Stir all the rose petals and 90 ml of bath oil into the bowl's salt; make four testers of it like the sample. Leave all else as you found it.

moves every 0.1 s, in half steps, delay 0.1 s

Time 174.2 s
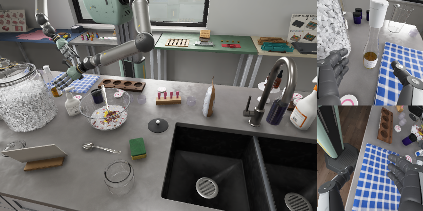C537 R342631580566572477512460409083t500450646i523550647m500550647r477550647e283533657 L348632503412547498497499600098t500559645i523442647m500443647r477441647e482574492

R422534538489454531500 L525394489496514495500e526428471
R409532525490458533500 L522394485496514495500e521424473
R400528520489460535500 L523396484496514495500e520424477
R393524509490462536500 L532404481495518493500
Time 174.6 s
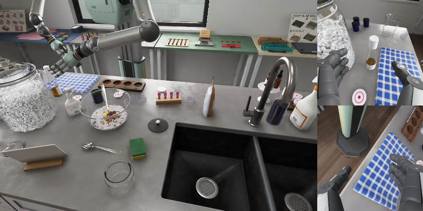C537 R322638587552585489549460422087t500447645i523552647m500552647r477552647e283533657 L352609500414550505507502600099t500559645i523442647m500443647r477442646e488558486

R388522502493464535500 L541418478493522492500
R385516495495468536500 L554444467493526489500
R381510493495470536500 L570466455492532486500
R383502487496474535500 L582484446490536485500
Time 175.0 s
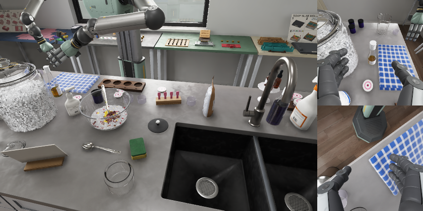C537 R296643586530595495576473440087t500447645i523552647m500552647r477552647e282539655 L364596494420558518526506596099t500559645i523442647m500443647r477442646e496545485

R383498482499478534500 L592496442488540484500e524448502
R386492485501480533500e494528475 L594500442488542484500
R395486490502480532500e494520475 L594500442488542484500
R422486491504484525500 L594502442490542482500
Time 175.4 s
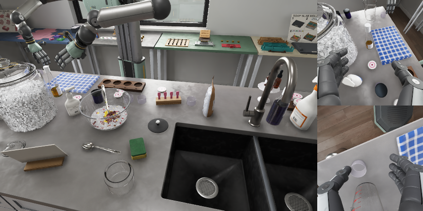C537 R270642583508600498589492454087t500447645i523552647m500552647r477552647e281543651 L384595482436568534554510583099t500559645i523442647m500443647r477442646e500534486

R451490497503490515500 L594502442488542481500
R478494499500496507500 L593500443488542481500
R495496501500500504500 L593500443488542481500
L589500448488540484500e446436489
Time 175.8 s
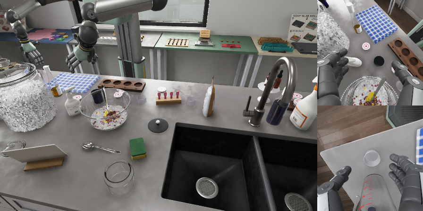C537 R263641582501600500591499458087t500447645i523552647m500552647r477552647e281545650 L405596470457579544578507562099t500559645i523442647m500443647r477442646e495524484

L582500451490538485500e437422493
L562498462491528488500e444436497
L543498474493518492500e457460498
L522502490
